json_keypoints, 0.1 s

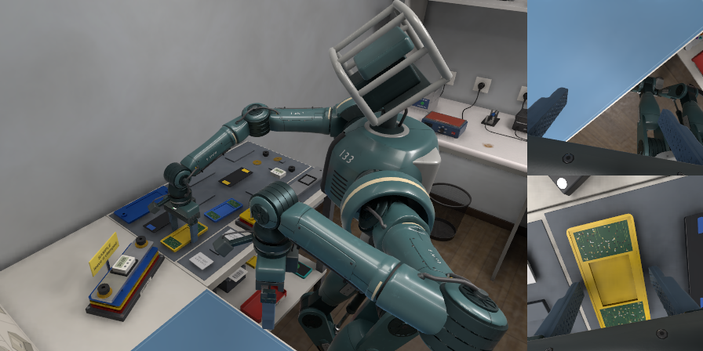R 563 -61 23, 0 -1 -100, 82 -57 1, 80. L 274 370 260, 0 0 -100, 0 -100 0, 110. Base. Camera 254 886 849, 6 -84 -54, -100 -8 2
{"right": {"points": [563.0, -60.7, 142.9, 522.3, -33.0, 22.7, 604.2, -89.9, 23.2]}, "left": {"points": [273.5, 370.1, 379.7, 273.6, 305.0, 259.7, 273.5, 435.0, 259.6]}, "base": [0.0, 0.0, 0.000]}

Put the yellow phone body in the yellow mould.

{"right": {"points": [562.9, -60.7, 143.9, 530.0, -38.4, 23.7, 596.4, -84.5, 24.2]}}
